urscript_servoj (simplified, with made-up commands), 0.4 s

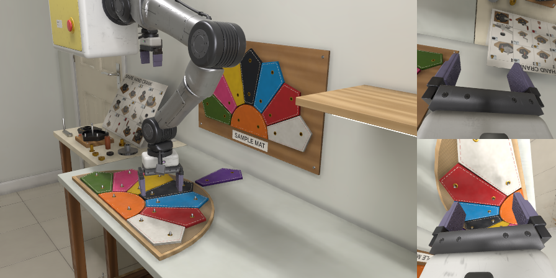R joints 7 81 -103 129 -7 -48 26, 14 -381 124, 0 0 -100, -95 33 0, 94. L joints 60 63 -71 137 75 -94 72, 346 254 378, 0 0 -100, 0 100 0, 94. Torso joints 566. Base. Camera -551 -1387 639, 56 77 -31, 81 -59 0
right: servoj([0.1274, 1.4224, -1.7929, 2.2526, -0.1220, -0.8295, 0.4467])
right: rq_move(0)
left: servoj([1.0500, 1.0965, -1.2414, 2.3986, 1.3117, -1.6446, 1.2537])
left: rq_move(0)
set_torso([0.566])
set_base([0.000, 0.000, 0.0000])

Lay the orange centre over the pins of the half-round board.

halt
